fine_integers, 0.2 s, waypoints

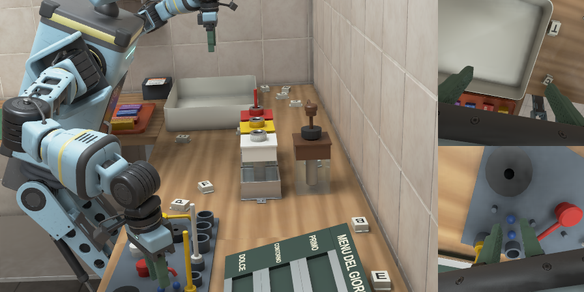R 301 -739 46, 11 8 -99, -57 82 1, 28. L 383 404 291, 0 0 -100, -2 -100 0, 110. Base. Camera 481 -1792 684, -4 94 -33, 100 2 -6
30103,-73861,4561,-8906,28763,686,2771,38308,40384,29107,31392,-248,-55,10982,0,0,0

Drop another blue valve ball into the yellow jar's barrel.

30219,-73864,2891,-8896,28738,663,2771,38302,40396,29115,31389,-246,-53,10982,-20,-8,0
